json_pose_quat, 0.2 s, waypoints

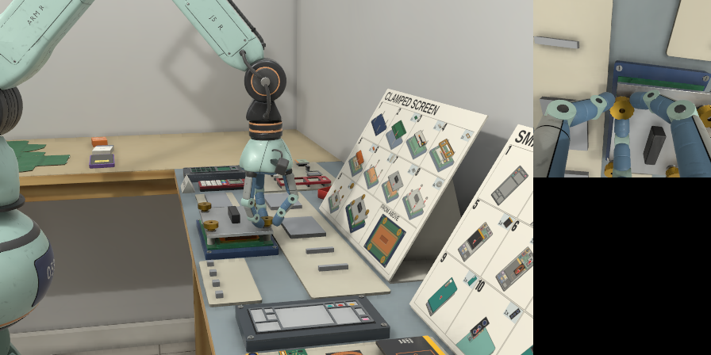R 463 -74 59, 0 0 -100, -92 40 0, 21, tips 0 -18 147, 16 9 146, -17 9 146. Base. Camera 250 -1191 410, 18 95 -24, 98 -19 -1
{"arm": {"position": [0.463, -0.074, 0.059], "rotation": [0.001, -0.549, 0.836, -0.002], "gripper": 0.021, "thumb": [0.000, -0.018, 0.147], "index": [0.016, 0.009, 0.146], "middle": [-0.017, 0.009, 0.146]}, "base": [0.000, 0.000, 0.000]}

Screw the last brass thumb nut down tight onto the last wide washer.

{"arm": {"position": [0.462, -0.073, 0.059], "rotation": [0.001, -0.454, 0.891, -0.002], "gripper": 0.005, "thumb": [0.000, -0.004, 0.140], "index": [0.000, 0.000, 0.138], "middle": [-0.001, 0.001, 0.137]}}
